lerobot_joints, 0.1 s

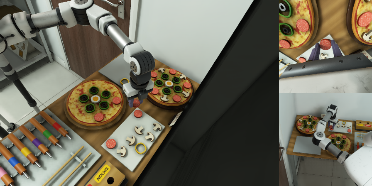R joints -21 100 93 85 80 88 5, 777 -209 74, 0 0 -100, 93 37 0, 37. Torso joints 564. Base. Camera 669 -612 674, 17 59 -79, 98 -14 11
{"j1.pos": -21.3, "j2.pos": 99.8, "j3.pos": 92.9, "j4.pos": 84.8, "j5.pos": 79.9, "j6.pos": 88.2, "j7.pos": 5.5, "grip.pos": 34, "t1.pos": 563.8, "forward.pos": 0.0, "left.pos": 0.0, "turn_left.pos": 0.0}

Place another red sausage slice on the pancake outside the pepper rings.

{"j1.pos": -29.9, "j2.pos": 100.2, "j3.pos": 91.4, "j4.pos": 96.5, "j5.pos": 79.5, "j6.pos": 87.9, "j7.pos": -1.7, "grip.pos": 33, "t1.pos": 564.3, "forward.pos": 0.1, "left.pos": 0.0, "turn_left.pos": 0.0}
